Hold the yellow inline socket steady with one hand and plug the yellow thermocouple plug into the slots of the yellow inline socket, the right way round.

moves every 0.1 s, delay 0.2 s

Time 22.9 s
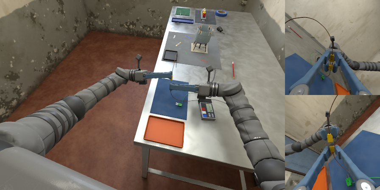C550 R535630371407521530537560571014e593613268 L536620379596479479471444423014e438609322

R500496504
R500495504
R501496503
R501496503
hold
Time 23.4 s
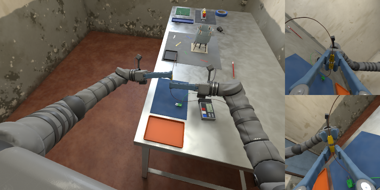C550 R535629372408521532538561569014e593614268 L536619380596479480471444423014e438609322

hold
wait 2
R500498502
R501497502
R501496503 L500503498
R501495504 L500504497
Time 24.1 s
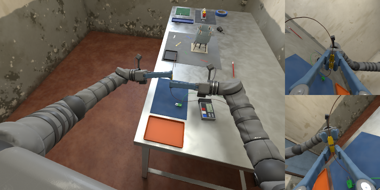C550 R535628373408521532538561569014e593613268 L536619380596479480471444422014e438609322

R498494504 L501505495
R498495504 L501504496
R498496503
hold
hold
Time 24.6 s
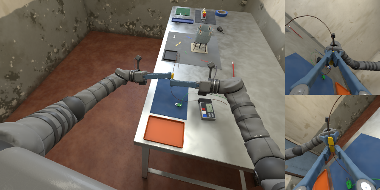C550 R536627374408521532538561569014e593612270 L536621379596479480471444423000e437609321

hold
R500500500 L500500500
hold
hold
hold
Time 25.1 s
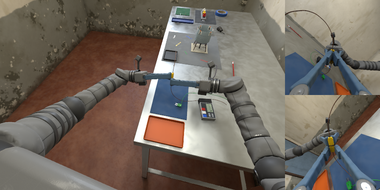C550 R536626374408521532538561569014e593612270 L536621379596479479471444423000e437609321

hold
hold
hold
hold
hold
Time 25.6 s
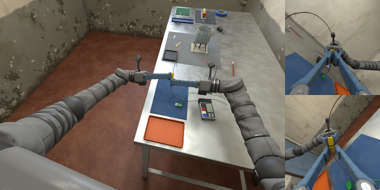C550 R536626374408521532538561569014e593612270 L536621379596479479471444423000e437609321

hold
hold
hold
hold
hold
hold
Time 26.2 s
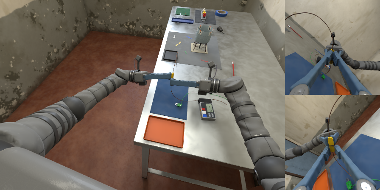C550 R536626374408521532538561569014e593612270 L536621379596479479471444423000e437609321

L499500501
L498500501
L498500502500502500500
L499499503499503501528
L501497504499505501500
L501496504499507502500
L502495505499508502500
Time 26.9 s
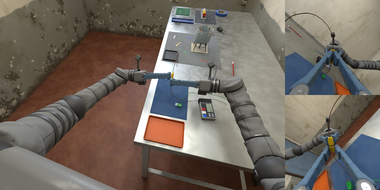C550 R536626374408521532538561569014e593612270 L535620379595479478470443423000e438608322

L501495505499508502500
L502496504499507502500
L501496503499505501500
L503496501499504501500
L504497499
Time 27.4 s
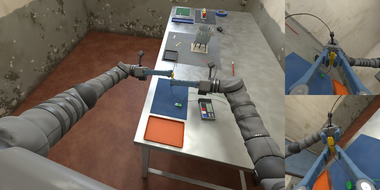C550 R536626374408521532538561569014e593612270 L536619382593482467463441428028e453597330

L506498498
L505499498
L504499498
L503499499
hold
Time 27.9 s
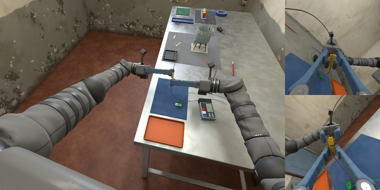C550 R536626374408521532538561569014e593612270 L538618381592482465461440430028e457595331

L501500500
hold
hold
hold
hold
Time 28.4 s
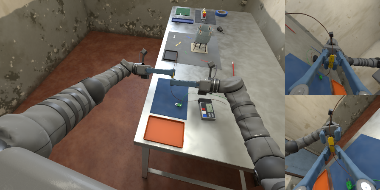C550 R536626374408521532538561569014e593612270 L538617381592482465461440430028e456595331

hold
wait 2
L501500500499500500500
hold
L501500500499501500500
hold
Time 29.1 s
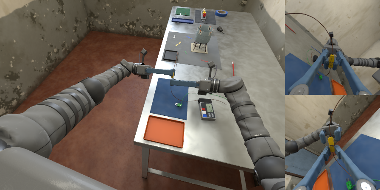C550 R536626374408521532538561569014e593612270 L538617381592482465461440430028e456595331

hold
hold
hold
L500500500500500500472
hold
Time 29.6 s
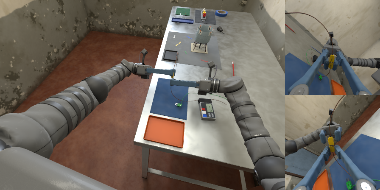C550 R536626374408521532538561569014e593612270 L539617381592482464461439431028e459594331

L500500500
hold
hold
hold
hold
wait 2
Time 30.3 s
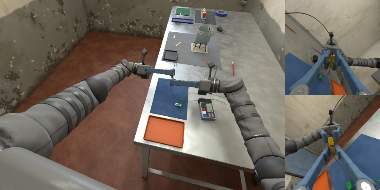C550 R536626374408521532538561569014e593612270 L539617381592481464461439431015e459594331

R500499501 L500501499
R501498502
R501496503 L500502498
R501495504 L500503498
R501494505 L499504497499500500500
R501493506 L500505496
R501492507 L500506495
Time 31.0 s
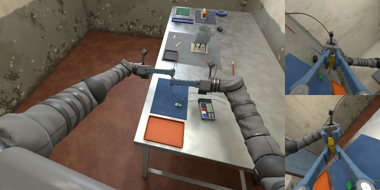C550 R536626375408521532538561569014e593611271 L538617381592481465461440430015e458595331

R502492507
hold
hold
hold
R501495504
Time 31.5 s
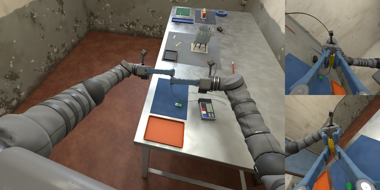C550 R536625375407522531538562569014e593610272 L538617381592480466461440430015e456596330

R501496503 L501504497
R501498502 L501503498
R501499500 L501501499
R501500499 L501501500
R500501499 L500500501
L500499501
hold
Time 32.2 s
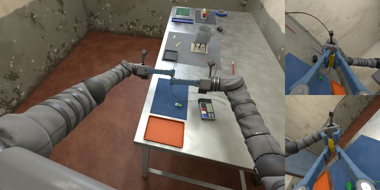C550 R536625375408521532538561569014e593611271 L539618381592481465461439431015e459595331

hold
hold
R500501499500500500514
hold
hold
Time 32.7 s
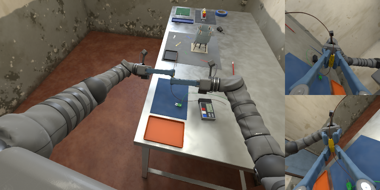C550 R536625375408521533538561569014e593611271 L539618381592481465461439431015e458595331

hold
hold
R501500500
R503499499
R510497497
R518495493
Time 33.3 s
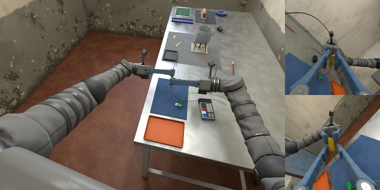C550 R536626375408521532538561569029e594611270 L538617381592481465461439431015e458595331

R529492487
R535489481 L501501500501500501500
R537484474 L501501501503500503500
R533480468500500500540 L502501502505500506500
R523476462500499500540e524509467 L502501503507500509500
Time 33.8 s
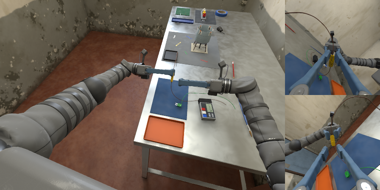C550 R548622369408521533539561569029e602612264 L539618381592483465462439430015e457595331

R513475459500499500540 L502502504509499513500
R504474457500499500540 L503502505512499517500
R499474457500499501540 L503503506515499520500
R496475458500499501540 L504504507518500524500
R495476461500499501540 L504505508521501527500
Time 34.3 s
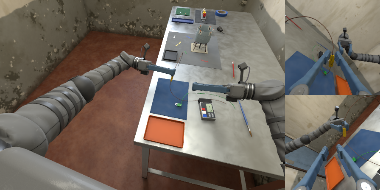C550 R555610350408522533539561569029e612616248 L540618383593508464474444421015e445593333

R495479466500499501539 L504506509523502530500
R496483472e504505481 L504508510524504533500
R497489481 L503512511524505534500
R498493488 L503515512523506535500
R499496494 L502519512522506535500
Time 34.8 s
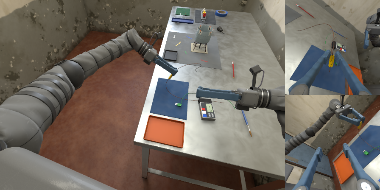C550 R553602336408521533539561569070e615618237 L542622387576559472491467406015e441578339

L502522512522507535500
L501526511520507533500
L501529510517507530500
L501530509514506527500
L501531507512506523500
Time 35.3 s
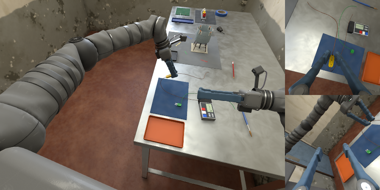C550 R552601335408521532538561569070e616619236 L543633392534594491491494401015e459564341

L501531505509505519500
L501530504507504515500
L501527503505503510500
L500523502504502507500
L500520501
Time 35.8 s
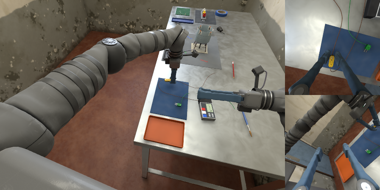C550 R553601335408521532538561569070e616619236 L543646394506600502484503401015e480565336

L500516500
L500511500
L500507500
hold
hold
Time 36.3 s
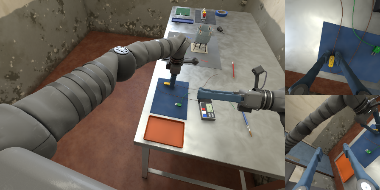C550 R552601335408521532538561569070e616619236 L543652394503600504483505402015e484568333

hold
L500501500
L500501500500500500510
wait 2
L500502499
hold
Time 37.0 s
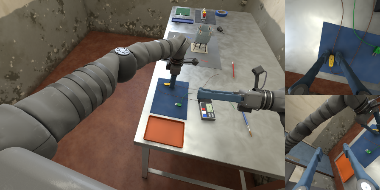C550 R552601335408521532538561569070e616619236 L543653395503600504483505402024e485568333

hold
L500501499500500500510
L500495499
L500488498
L499475499
L497464498499500500536
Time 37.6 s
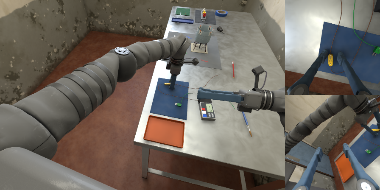C550 R552601335408521532538561569070e616619236 L543652394503600505483505402034e484567334

L491454495
L485451491
L477453487
L471459483
L469469481
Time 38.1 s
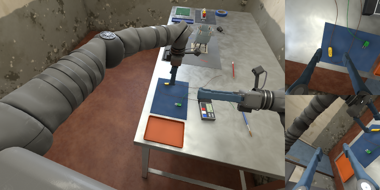C550 R552601335408521532538561569070e616619236 L540634392503600505483505402070e470555340

L470480482e455488506
L477490486
L484496491
L492499495
hold
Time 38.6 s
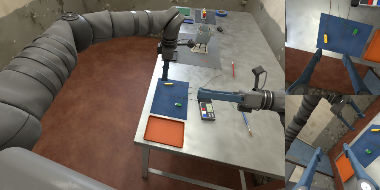C550 R552601335408521532538561569070e616619236 L528623385503600505483505402070e452549343

hold
hold
hold
hold
hold
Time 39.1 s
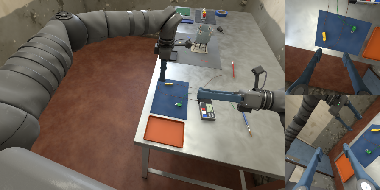C550 R552601335408521532538561569070e616619236 L526623384503600504483504402070e451549343

hold
hold
hold
hold
hold
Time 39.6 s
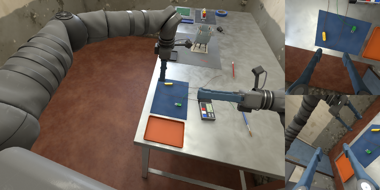C550 R552601335408521532538561569070e616619236 L526623384503600504483504402070e451549343

done
